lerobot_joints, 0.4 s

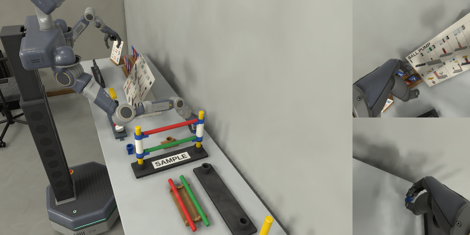R joints 31 54 -63 45 28 -49 33, 683 -307 41, 0 0 -100, 96 -27 0, 9, tips 16 32 124, 23 56 125, 6 55 125, -10 41 58, -21 40 52. L joints 86 69 -50 121 74 -101 19, 379 357 344, -1 0 -100, -100 1 1, 46, tips 15 -16 124, 23 -77 126, 7 -77 125, -10 -40 66, -21 -39 59. Torso joints 603. Base. Camera 105 -1380 1012, 32 74 -59, 93 -38 2
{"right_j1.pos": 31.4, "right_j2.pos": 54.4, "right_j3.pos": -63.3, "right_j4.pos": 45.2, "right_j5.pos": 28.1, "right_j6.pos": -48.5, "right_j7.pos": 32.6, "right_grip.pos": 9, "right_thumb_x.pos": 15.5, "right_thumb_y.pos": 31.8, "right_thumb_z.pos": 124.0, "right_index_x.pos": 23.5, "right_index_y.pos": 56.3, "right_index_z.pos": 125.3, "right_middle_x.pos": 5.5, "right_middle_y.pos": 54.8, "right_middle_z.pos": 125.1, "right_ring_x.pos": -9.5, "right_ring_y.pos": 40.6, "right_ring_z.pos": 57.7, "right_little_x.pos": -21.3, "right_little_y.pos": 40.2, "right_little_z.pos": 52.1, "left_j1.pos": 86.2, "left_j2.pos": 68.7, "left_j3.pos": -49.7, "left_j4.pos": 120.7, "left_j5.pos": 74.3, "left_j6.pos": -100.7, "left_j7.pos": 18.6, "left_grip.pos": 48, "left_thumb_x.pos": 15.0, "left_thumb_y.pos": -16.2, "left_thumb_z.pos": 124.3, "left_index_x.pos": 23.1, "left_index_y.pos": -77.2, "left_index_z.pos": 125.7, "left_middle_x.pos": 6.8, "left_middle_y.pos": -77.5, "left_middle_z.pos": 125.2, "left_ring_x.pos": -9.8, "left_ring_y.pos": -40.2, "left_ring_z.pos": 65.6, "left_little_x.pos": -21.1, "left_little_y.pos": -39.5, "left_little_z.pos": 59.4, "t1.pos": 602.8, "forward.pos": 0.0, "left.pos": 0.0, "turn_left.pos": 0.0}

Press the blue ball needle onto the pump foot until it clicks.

{"right_j1.pos": 47.1, "right_j2.pos": 47.9, "right_j3.pos": -66.3, "right_j4.pos": 73.6, "right_j5.pos": 23.2, "right_j6.pos": -64.1, "right_j7.pos": 34.2, "right_grip.pos": 0, "right_thumb_x.pos": 17.1, "right_thumb_y.pos": 47.9, "right_thumb_z.pos": 118.7, "right_index_x.pos": 21.6, "right_index_y.pos": 46.9, "right_index_z.pos": 121.6, "right_middle_x.pos": 5.4, "right_middle_y.pos": 47.0, "right_middle_z.pos": 121.4, "right_ring_x.pos": -10.5, "right_ring_y.pos": 41.5, "right_ring_z.pos": 56.8, "right_little_x.pos": -21.4, "right_little_y.pos": 41.5, "right_little_z.pos": 50.8, "left_j1.pos": 86.2, "left_j2.pos": 68.7, "left_j3.pos": -49.8, "left_j4.pos": 120.7, "left_j5.pos": 74.2, "left_j6.pos": -100.6, "left_j7.pos": 18.5, "left_grip.pos": 48, "left_thumb_x.pos": 15.2, "left_thumb_y.pos": -15.4, "left_thumb_z.pos": 124.3, "left_index_x.pos": 23.1, "left_index_y.pos": -78.0, "left_index_z.pos": 125.7, "left_middle_x.pos": 6.7, "left_middle_y.pos": -77.6, "left_middle_z.pos": 125.1, "left_ring_x.pos": -9.9, "left_ring_y.pos": -40.2, "left_ring_z.pos": 65.7, "left_little_x.pos": -21.6, "left_little_y.pos": -39.5, "left_little_z.pos": 58.7, "t1.pos": 603.0, "forward.pos": -0.2, "left.pos": 0.0, "turn_left.pos": 0.0}
